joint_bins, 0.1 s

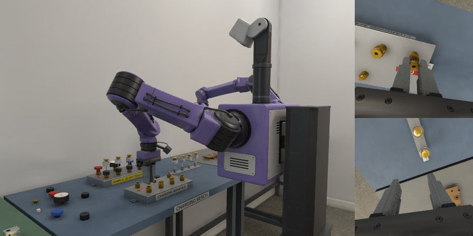R joints 142 34 20 72 113 93 -102, 577 -385 238, 0 0 -100, 98 -18 0, 50. L joints 127 45 44 119 -53 -75 84, 435 189 86, 0 0 -100, -6 100 0, 18. Torso joints 753. Base. Camera -340 908 405, 65 -75 -6, -76 -65 0

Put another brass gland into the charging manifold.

128 128 128 128 128 128 128 134 127 128 127 128 126 130 128 0 128 128 128 128
